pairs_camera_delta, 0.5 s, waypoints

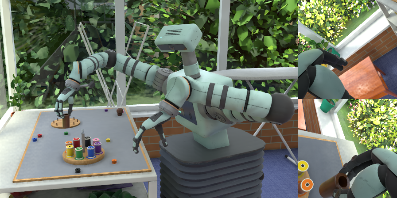R -352 67 1507, -1 97 26, -65 19 -73, 21, tips 12 21 104, 21 55 105, 5 55 105. L 6 146 1103, 0 97 25, 92 -10 39, 81, tips 13 10 103, 18 -89 104, 3 -90 105. Base. Camera 634, 0 -97 -25

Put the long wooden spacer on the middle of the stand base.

R: position x=+75 y=-6 z=-32 rotation rx=+0.1 ry=-12.9 rz=-4.1 grip=-15 thumb thumb_x=+2 thumb_y=+14 thumb_z=-4 index index_x=-1 index_y=-8 index_z=-3 middle middle_x=+0 middle_y=-4 middle_z=-1 | L: position x=+0 y=+0 z=+0 rotation rx=+0.3 ry=-0.1 rz=+0.1 | base forward=+0 left=+0 turn_left=+0.0
